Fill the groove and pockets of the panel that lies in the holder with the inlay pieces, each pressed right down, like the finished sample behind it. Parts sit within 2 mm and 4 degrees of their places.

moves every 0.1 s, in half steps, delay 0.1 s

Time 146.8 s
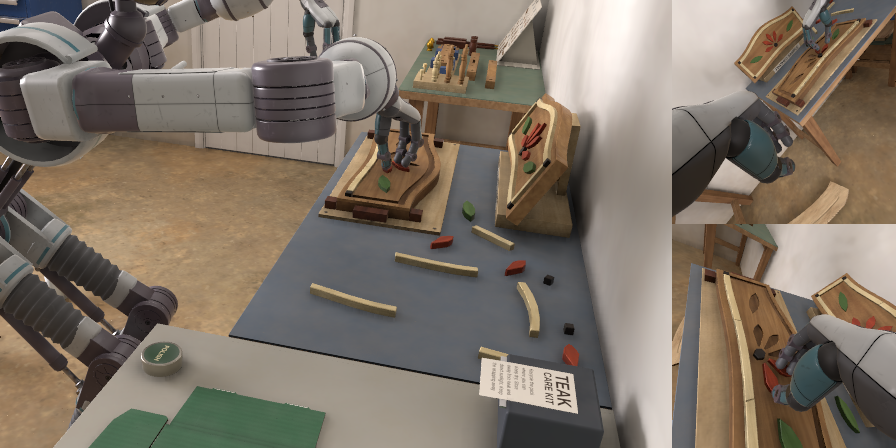C526 R538638614501600502577498564028t521534653i533581655m509582655e486570486 L492609738500600500422500562019t521462654i534423655m509423655e372600753

R507478482499502502500t501506499i500497499m500497499
R519474446500506500500t501507499i499497499m500496499e481482464
R530480410500510500500t500500501i500501500m500499500e470490439
R536490390500514500500t499497501i500501501m500501501e463500425
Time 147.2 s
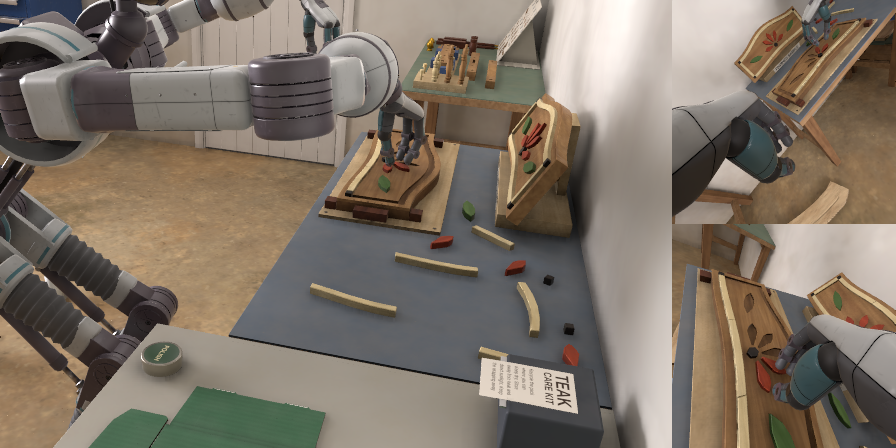C526 R540635609501600501578499563021t522538652i533579654m509579654e484567482 L493610739500600500422500562019t521462654i534423655m509423655e372600753

R540496382500518500500e460502426
R541502381499520502500e459502430
R542500382499520502500m500501500e460506436
R542498382500520500500e459502440
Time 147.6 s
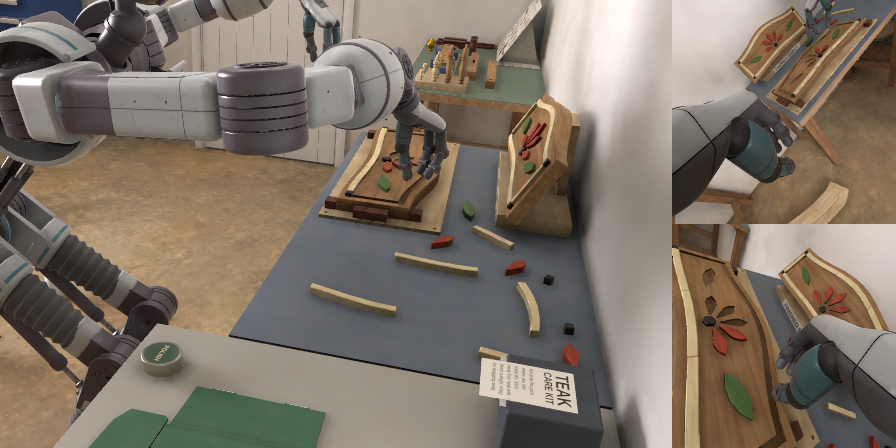C526 R549634584501600501585499552024t521536653i533580655m509580655e476568466 L493610738500600500422500562019t521462654i534423655m509423655e372600752

R541500381500522500500e459500446
R541498381498524499500
R541500381497524500500
R541502381499522502500e463508457
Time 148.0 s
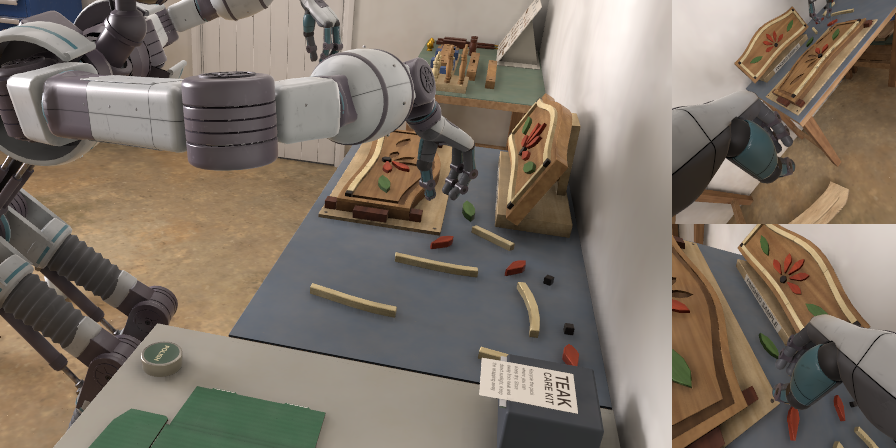C526 R558633558501600501593498538025t521536653i533580655m509581655e467569453 L492609738500600500422500562019t521462654i534423655m509423655e372600753

R542498382500522500500e467498465
R541498384498522499500e469500469
R540498382498522499500e470506470 Le500502500
R541502381498522499500e476510475
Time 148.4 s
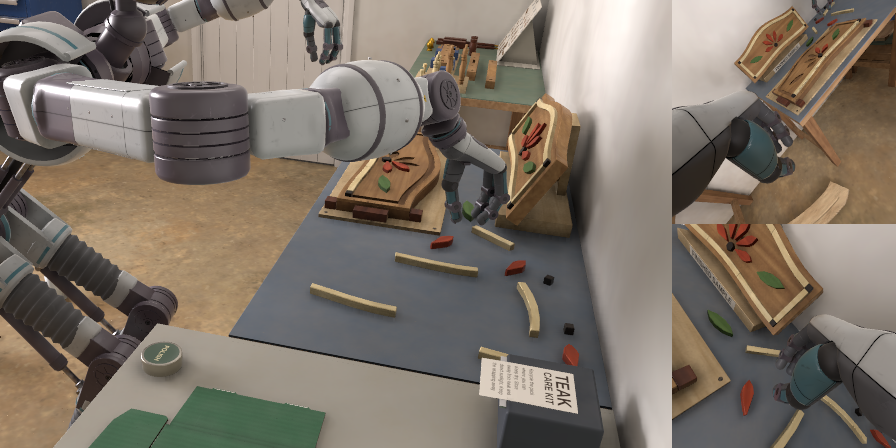C526 R567633532501600501598499522025t521536653i533580655m509581655e459570445 L493609739500600500422500562019t521462654i534423655m509423655e372599753

R541506381499522502500e479512478
R541496384500518500500e480502481 Le500496500
R538502384498516499500e484508484
R538506394498516499500e486508489
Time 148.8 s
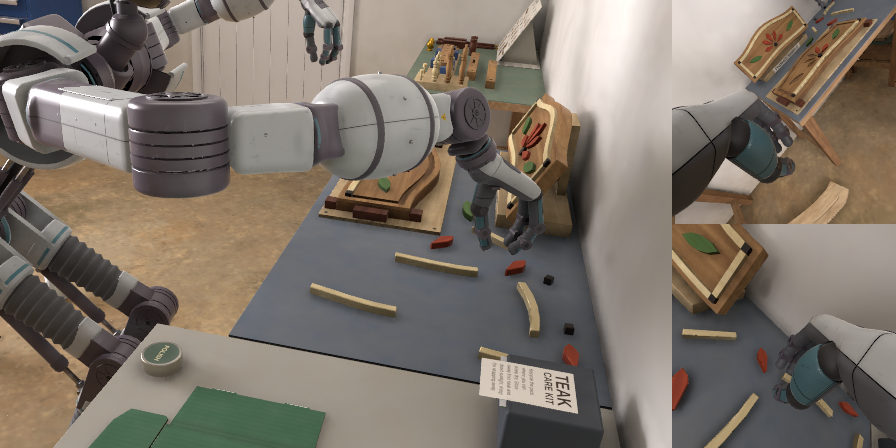C526 R576634506500600501600500506025t521536653i533580655m509581655e454572440 L493610739500600500422500562019t521462654i534423655m509423655e373601753

R528526412498512499500e492516491
R521528450498506499500
R509530479
R504514495498502499500
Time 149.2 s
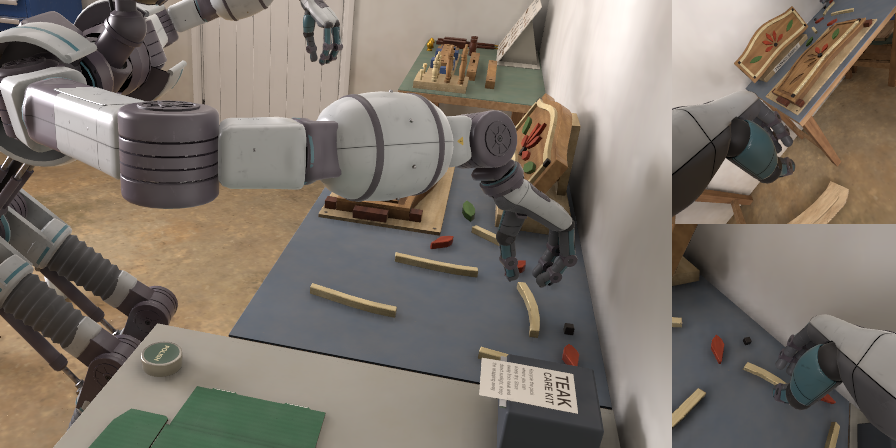C526 R582638487500600500600500498025t521536653i533580655m509581655e452575438 L492610738500600500422500562019t521462654i534423655m509423655e372600753

hold
hold
hold
R515514510
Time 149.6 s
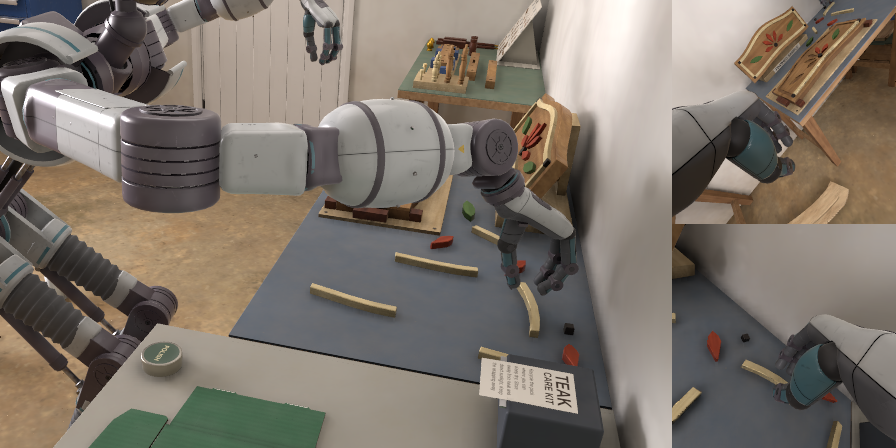C526 R583640487501600500600499497025t521536653i533580655m509581655e453576438 L492609739500600500422500562019t521462654i534423655m509423655e372600753

R526528516t500502500i500498500m500498500
R521538515t500504499i500498499m500498499
R511538506t500502500i500499500m500498500
R502532501e503508503
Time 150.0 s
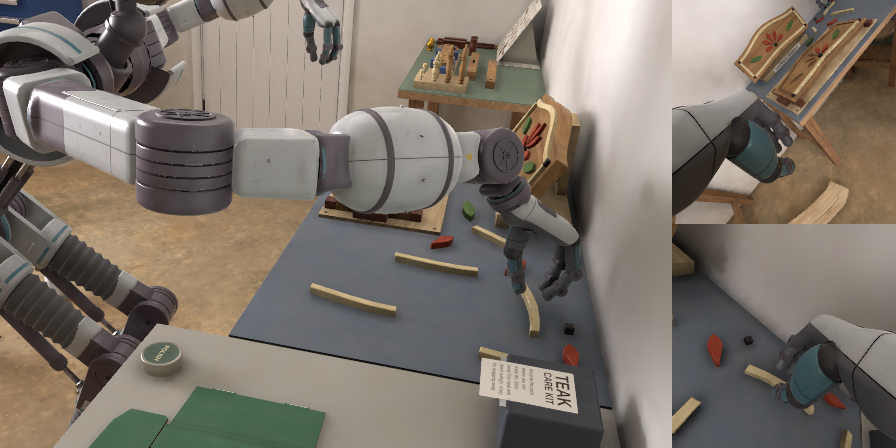C526 R587645489501600500600499497022t521537653i533579655m509580655e456578441 L493610739500600500422500562019t521462654i534423655m509423655e372600753

R498524499
R500512500
R500506500
hold
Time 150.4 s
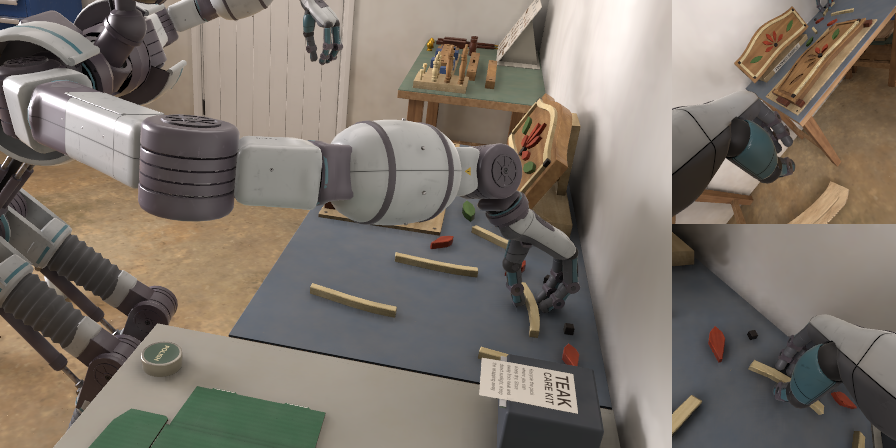C526 R587649489501600500600499497021t521538653i533579655m509579655e457579441 L492609738500600500422500562019t521462654i534423655m509423655e372600753

Rt500504500i500496500m500496500
Rt500505500i500494500m500494500
Rt500506500i500494500
Rt500506500i500494500m500494500
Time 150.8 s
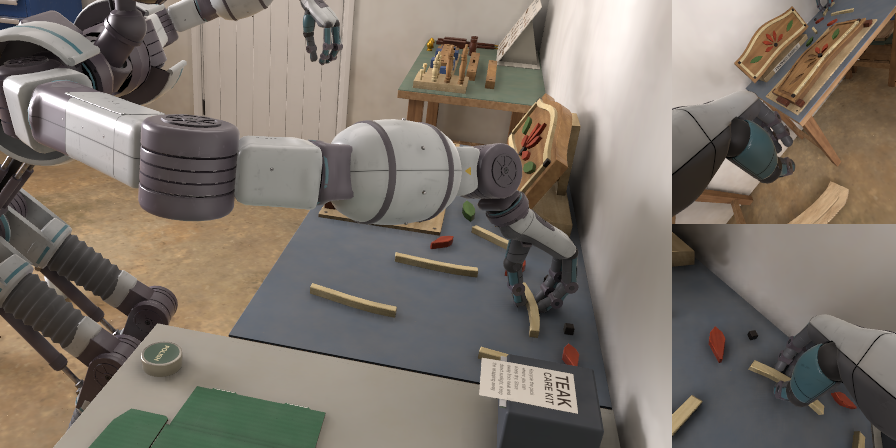C526 R587649489501600500600499497014t521540654i534575655m509575655e457579441 L492609739500600500422500562019t521462654i534423655m509423655e372600753

Rt500506500i500494500m500494500
Rt501503499i500498499m500499499
Rt501507497i499498498m500498498
Rt501510496i499497498m499497497
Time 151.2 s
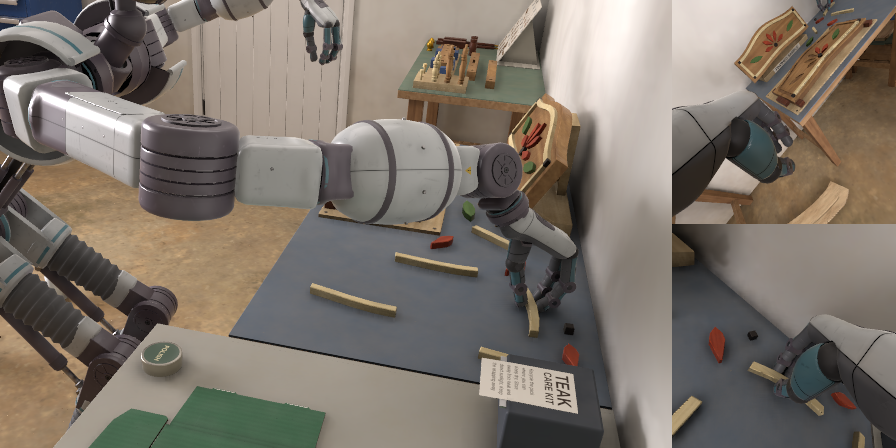C526 R587649489501600500600499497011t521541654i534572655m509572655e457579441 L492609739500600500422500562019t521462654i534423655m509423655e372600753

Rt501509497
R500500500
Rm500497499
hold
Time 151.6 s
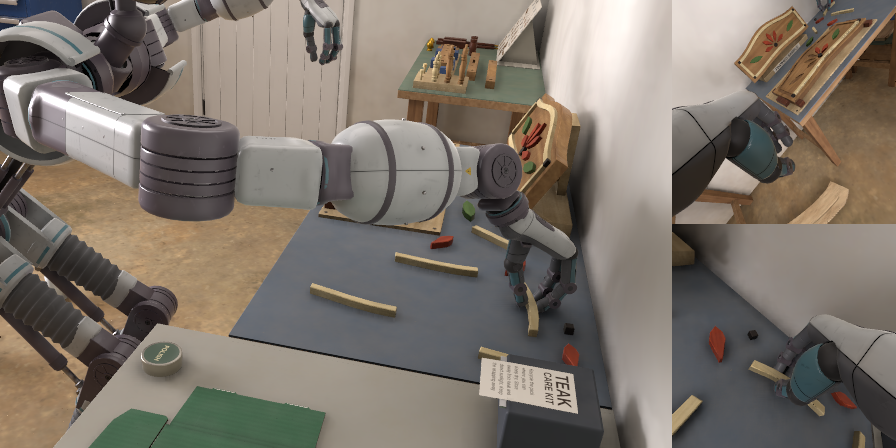C526 R587650489501600500600499497009t521542653i534572655m509572654e457580441 L492610739500600500422500562019t521462654i534423655m509423655e372600753

hold
R501494498
R501486498
R500476500
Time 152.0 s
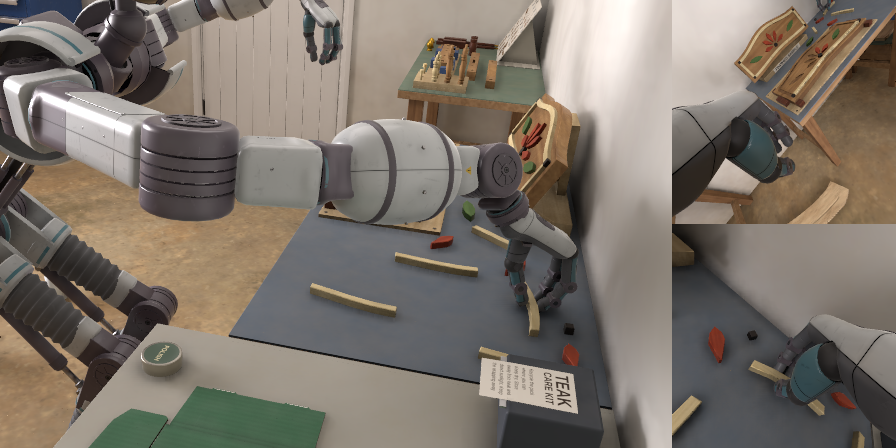C526 R587649489501600500600499497010t521542653i534572655m509572655e457579441 L493610739500600500422500562019t521462654i534423655m509423655e372600753

R499464504
R496444517e500474503
R492430538e504464508
R487444572500502500500e510466516
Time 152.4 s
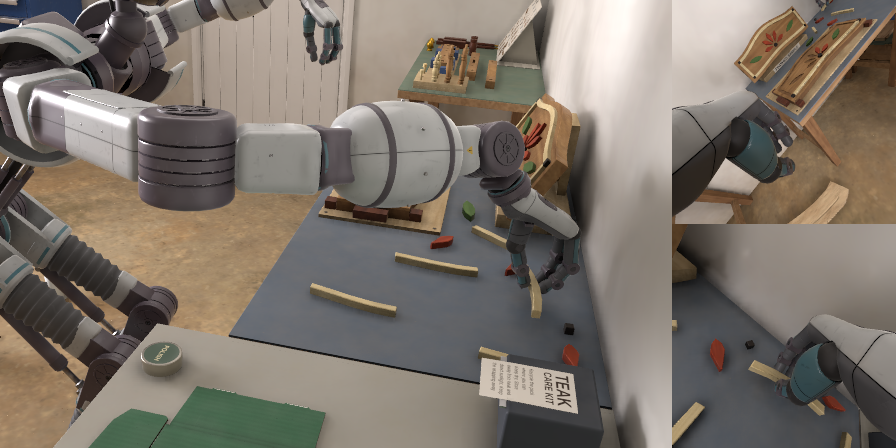C526 R586639491501600500600499497010t521542653i534572655m509572655e457576441 L493610738500600500422500562019t521462654i534423655m509423655e372600753

R482470604e524474527
R479496620500502500500e533484535
R481500621502502501500e532486537
R481498621502504501500e538486545
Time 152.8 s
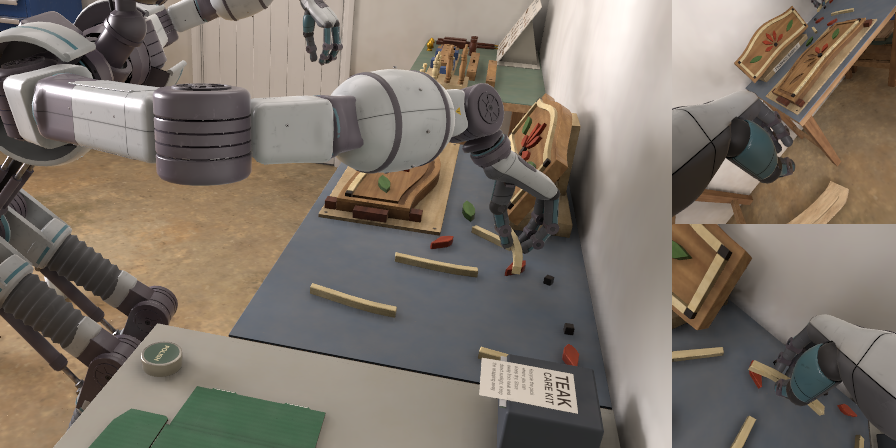C526 R582634514501600501600499495010t521542653i534572655m509572655e461571446 L492610739500600500422500562019t521462654i534423655m509423655e372600753

R478500622e540488549
R476504620502502501500e541492551
R478498622503504500500e541492554 Le500500500
R479498620503504500500e543492561
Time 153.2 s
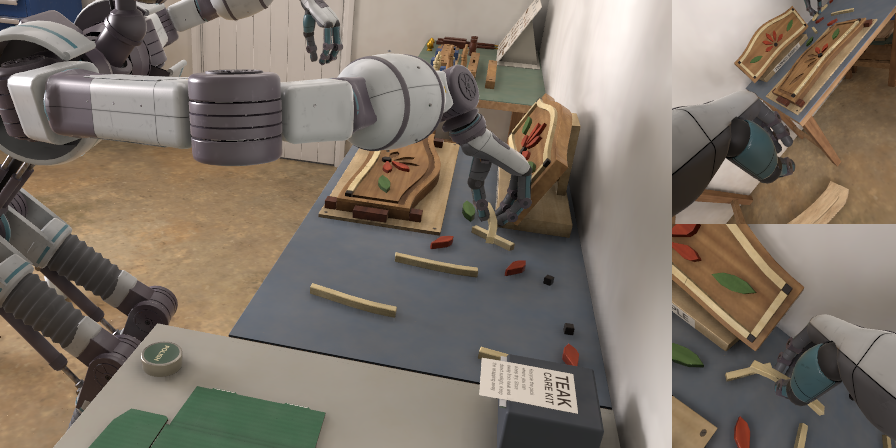C526 R578633540501600502600499493010t521542653i534572655m509572655e469568457 L493609739500600500422500562019t521462654i534423655m509423655e372600753

R478504622502504501500e545496568
R481498621e543492571
R478500622501502498500e542492575
R476500620501504498500e537490577
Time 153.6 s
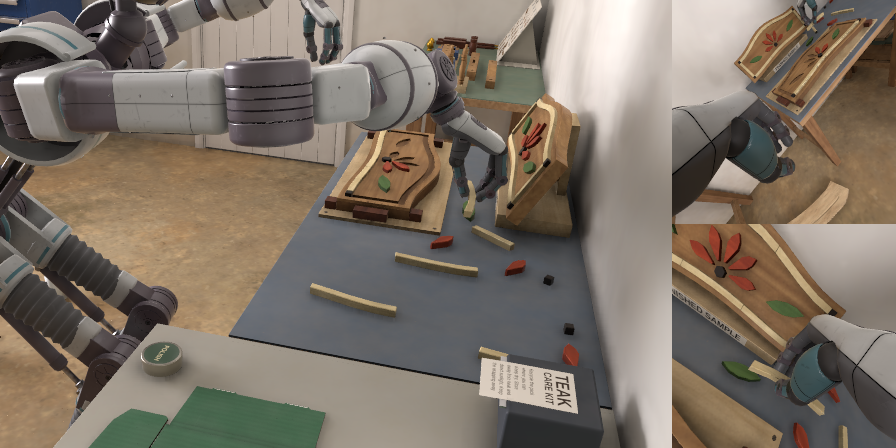C526 R573634567501600503600499490010t521542653i534572655m509572655e478566471 L493610739500600500422500562019t521462654i534423655m509423655e372600753

R476500620503504500500e538492586
R479500620503504500500e536494589
R479502620e533500592
R478502622501502498500e529500594
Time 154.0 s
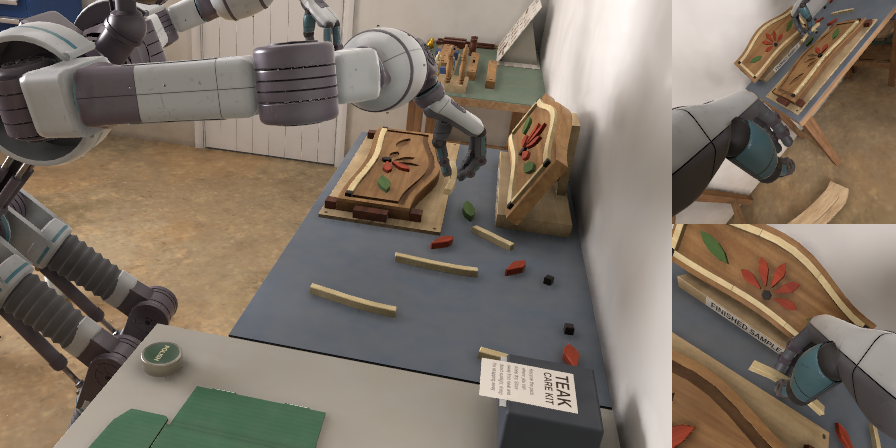C526 R568634593501600505599499487010t521542653i534572655m509572655e487565489 L492610739500600500422500562019t521462654i534423655m509423655e372600753

R479500620501502498500e525498598
R480502613501502498500e521502595
R480504600500502500500e516504588
R487510569e509506559
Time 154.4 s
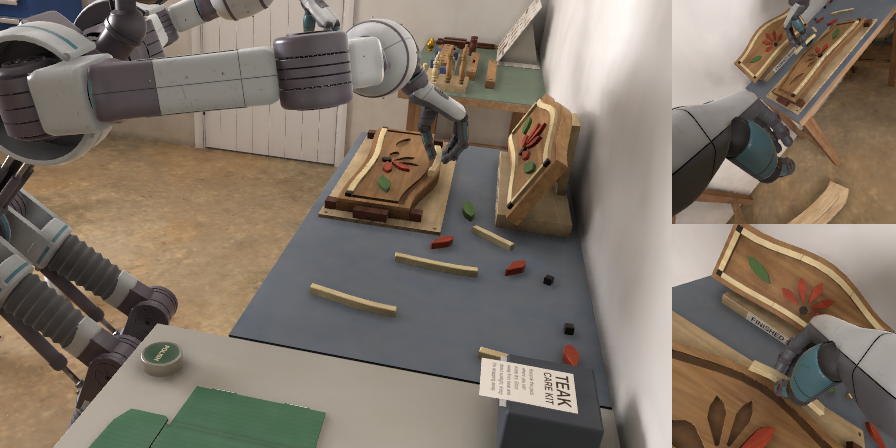C526 R563634619502600506599499485010t521542653i534572655m509572655e492565510 L492610739500600500422500562019t521462654i534423655m509423655e372600753

R494512536501500498500e506508534
R497508513e502508510
Re500502500
R502498501
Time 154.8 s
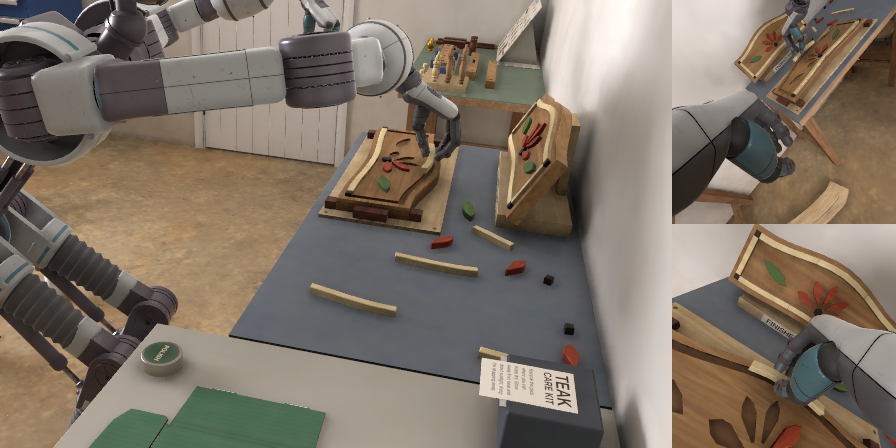C526 R562636626502600506599499485010t521542653i534572655m509572655e494567519 L493609739500600500422500562019t521462654i534423655m509423655e372600753

hold
hold
hold
hold
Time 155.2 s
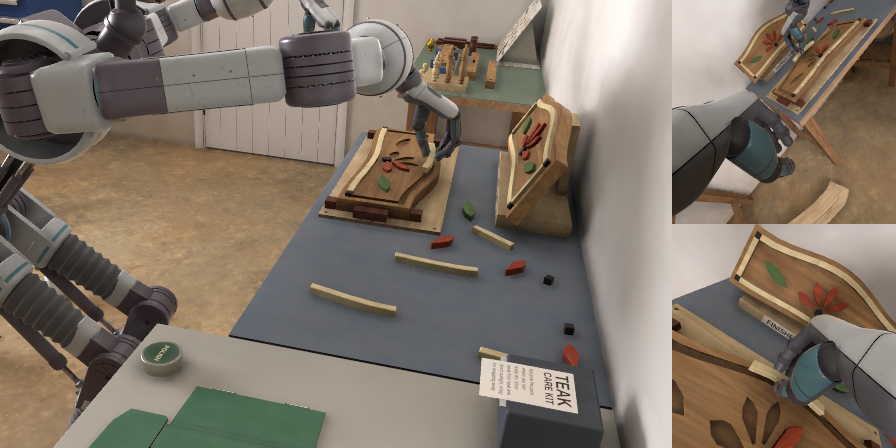C526 R562636626502600506599499485010t521542653i534572655m509572655e494566519 L493610739500600500422500562019t521462654i534423655m509423655e372599753

hold
R498498499
Rt500507498m500496498
hold
hold
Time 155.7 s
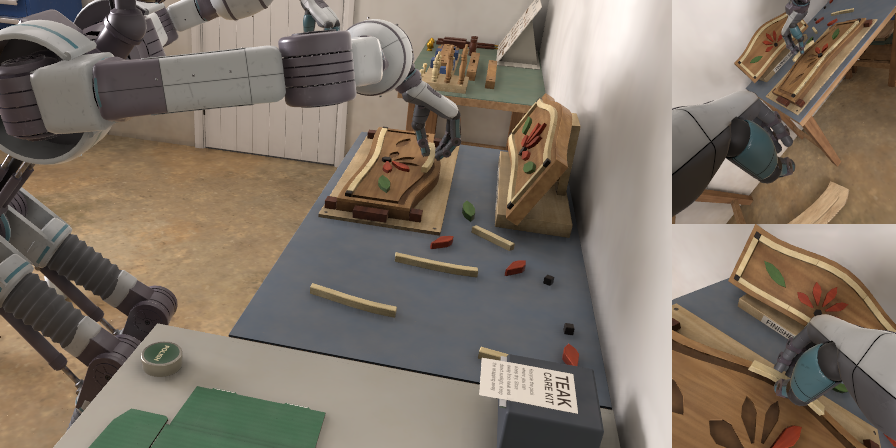C526 R562636626502600506599499485010t521542653i534572655m509572655e493566519 L493610739500600500422500562019t521462654i534423655m509423655e372599753

R500506500500502497500
R502512501502502494500
R502514501
R501510498
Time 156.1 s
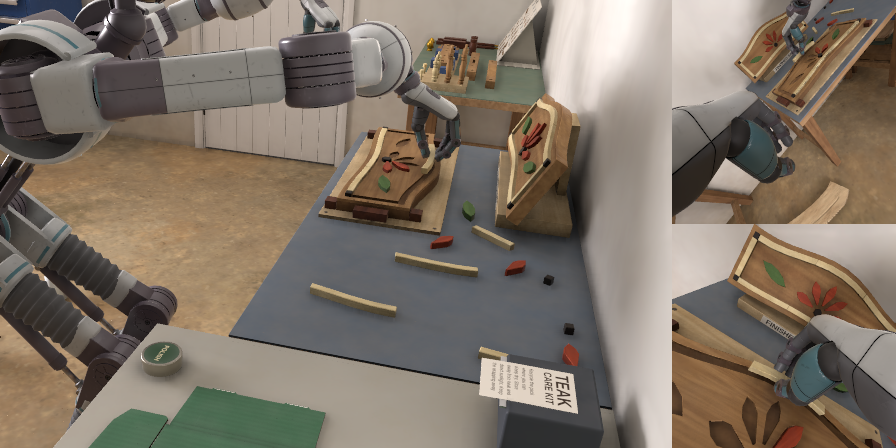C526 R562637626504600507599497484009t521542653i534572655m509572654e494567519 L492610739500600500422500562019t521462654i534423655m509423655e372599753

R500508500
R499506502
R499506502
R500504500
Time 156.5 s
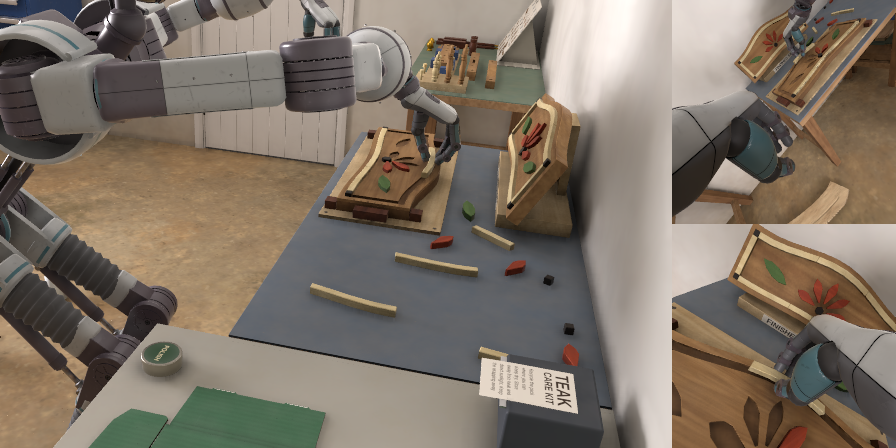C526 R562639626505600507599496484009t521542653i534572655m509572654e494568519 L493609739500600500422500562019t521462654i534423655m509423655e372599753

hold
hold
R500500500
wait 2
Rt500504499i500498499m500498499
Rt500501500i500499500m500499500
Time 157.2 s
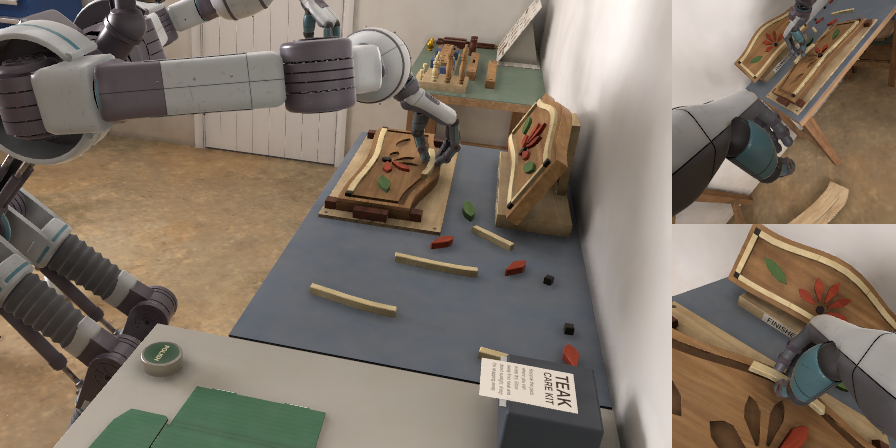C526 R562640626505600507599496484009t521542653i534572655m509572654e494569519 L493610739500600500422500562019t521462654i534423655m509423655e372599753

Rt500499500i500501500m500501500
hold
Rt500499500i500502500m500501500
Rt500499500m500502500
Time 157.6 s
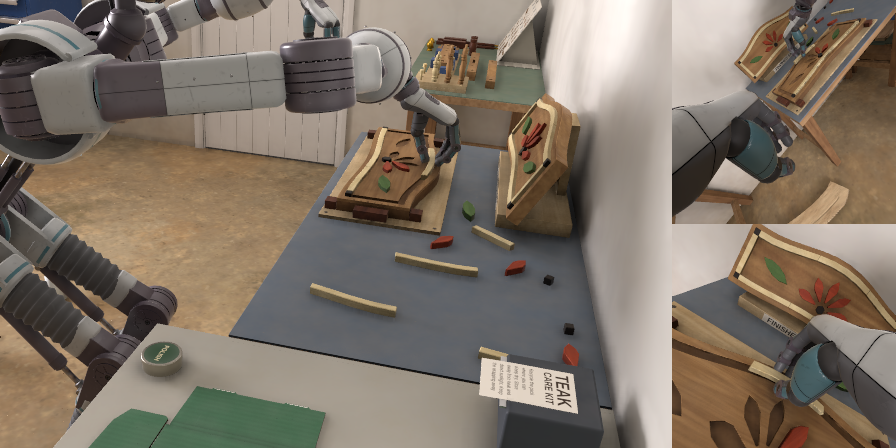C526 R562640626505600507599496484012t521540653i534573655m510573654e494569519 L492610739500600500422500562019t521462654i534423655m509423655e372599753

Rt500497500i500503500m500503500
Ri500503500m500503500
Rt501499500i500503500
hold
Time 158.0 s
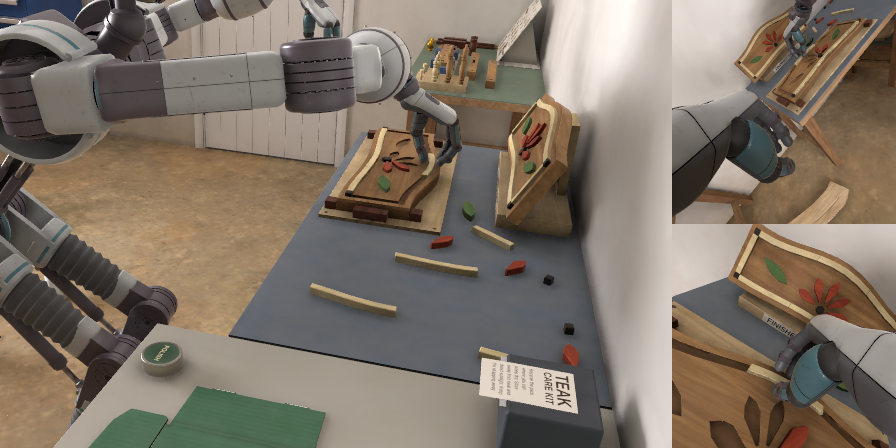C526 R562640626505600507599496484018t521538653i534576655m510576655e494569519 L492609739500600500422500562019t521462654i534423655m509423655e372599753

R500492500497500500500m500501500
R500480500496500502500
R488478498493500505500e497476510 Le500502500
R467490493489500507500
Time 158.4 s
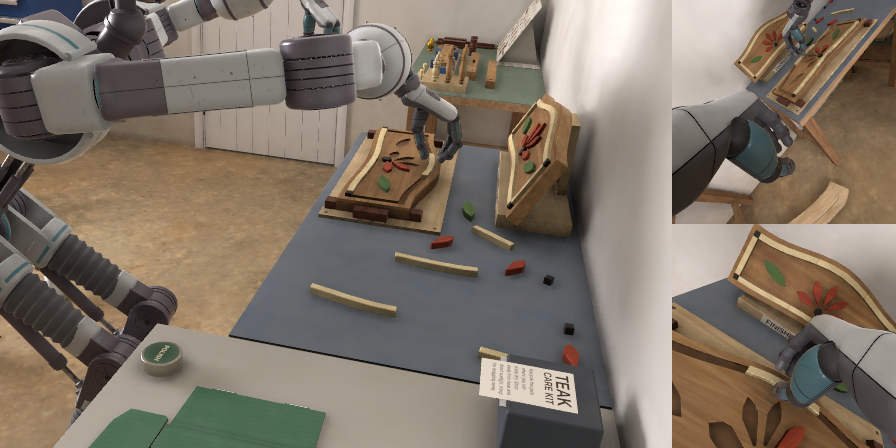C526 R562637626504600505599497484019t521539653i534578655m510577655e494567519 L493610739500600500422500562019t521462654i534423655m509423655e372599753

R464504494491500505500
R481516498
R496518499
hold
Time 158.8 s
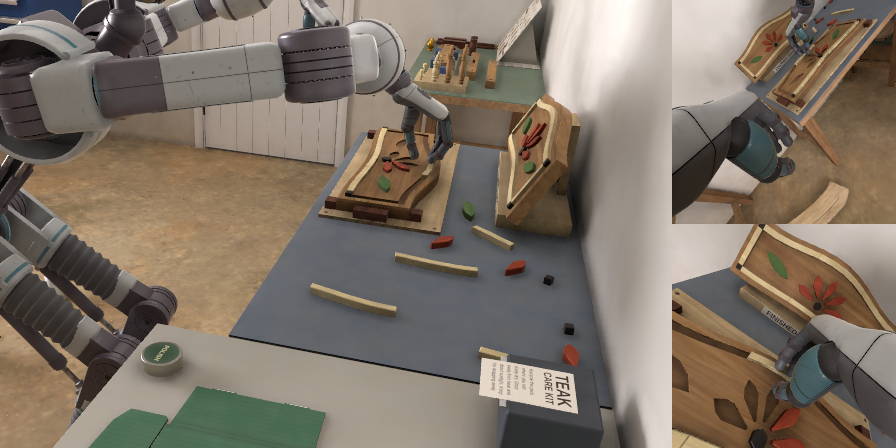C526 R556639625501600500599499484019t521539653i534577655m510577655e493565520 L492609739500600500422500562019t521462654i534423655m509423655e372600753

hold
hold
R500484500
R500466500e496478499 Le500502500
R500468500
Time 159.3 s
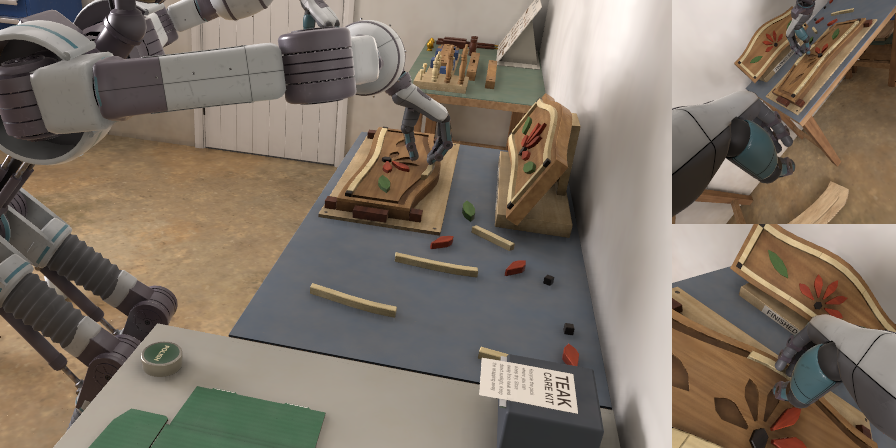C526 R556638625501600500599499484019t521539653i534578655m510577655e493565520 L492610739500600500422500562019t521462654i534423655m509423655e372600753

hold
hold
hold
hold
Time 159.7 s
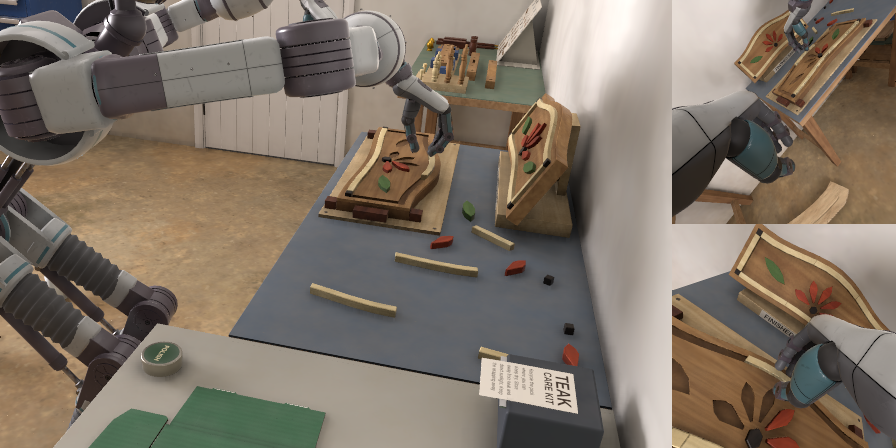C526 R556634625501600500599499484019t521539653i534578655m510577655e493562520 L492609739500600500422500562019t521462654i534423655m509423655e372600753

hold
Rt500498501i500503501m499499499
Rt500488502i499515503m498491493
Rt500470503i496533503m498478471
Rt500460500i492540499m499477451
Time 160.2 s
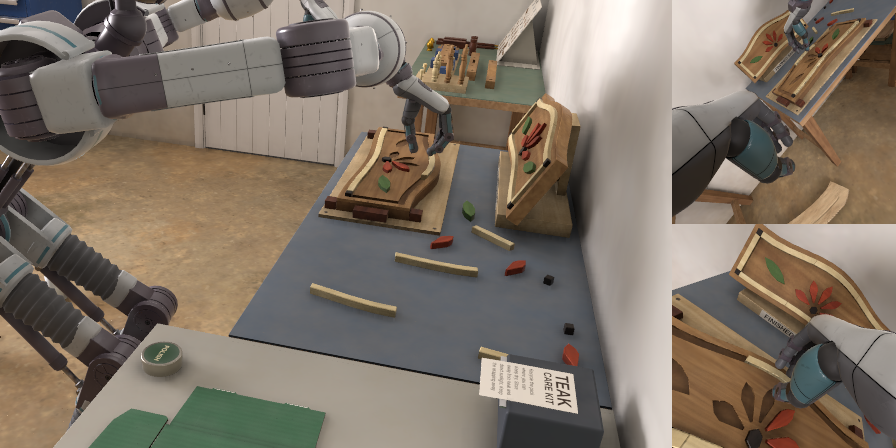C526 R556634625501600500599499484026t521532655i533586657m508572650e493562520 L492609739500600500422500562019t521462654i534423655m509423655e372600753

Rt500460496i493536495m501489452
Rt501473496i493522495m501497471
Rt500486497i494511497m501499489
Ri496503499m500500494
